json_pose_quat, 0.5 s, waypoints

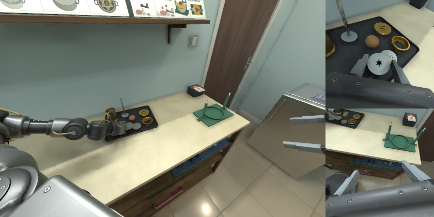R 533 -281 263, 41 63 -66, 91 -35 23, 110. L 492 433 50, 82 -5 -57, -6 -100 0, 58. Base. Camera 128 34 554, 73 31 -61, 39 -92 0
{"right": {"position": [0.533, -0.281, 0.263], "rotation": [0.136, -0.724, -0.553, -0.389], "gripper": 0.110}, "left": {"position": [0.492, 0.433, 0.050], "rotation": [0.016, 0.887, -0.028, 0.461], "gripper": 0.058}, "base": [0.000, 0.000, 0.000]}

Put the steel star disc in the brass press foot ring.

{"right": {"position": [0.535, -0.282, 0.263]}, "left": {"position": [0.562, 0.360, 0.063], "rotation": [0.014, 0.887, -0.024, 0.461], "gripper": 0.055}, "base": [0.000, 0.000, -0.001]}
